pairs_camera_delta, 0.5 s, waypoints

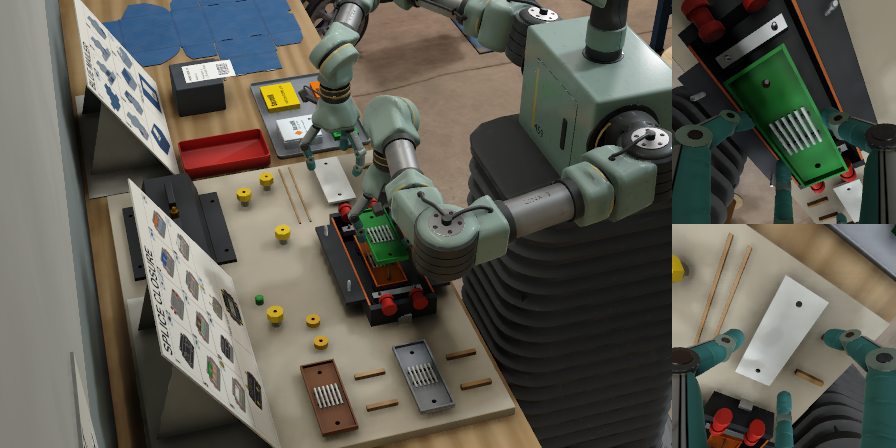R 2 -131 2107, 3 78 62, 96 -18 19, 90, tips 0 -53 147, 46 27 147, -46 27 146. L 94 13 1874, 1 79 62, -97 17 -20, 69, tips 0 48 147, 35 -20 146, -33 -20 146. Base. Camera 1291, -2 -78 -62

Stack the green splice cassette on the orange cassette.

R: position x=+0 y=+0 z=+0 rotation rx=+0.2 ry=+0.1 rz=-0.1 grip=+1 thumb thumb_x=+0 thumb_y=+0 thumb_z=+0 index index_x=+0 index_y=+0 index_z=+0 middle middle_x=-1 middle_y=+0 middle_z=+0 | L: position x=-1 y=+6 z=+4 rotation rx=-0.1 ry=-0.1 rz=+0.3 grip=-15 thumb thumb_x=+0 thumb_y=-14 thumb_z=-2 index index_x=-2 index_y=+10 index_z=-2 middle middle_x=+2 middle_y=+9 middle_z=-2 | base forward=+0 left=+0 turn_left=+0.0
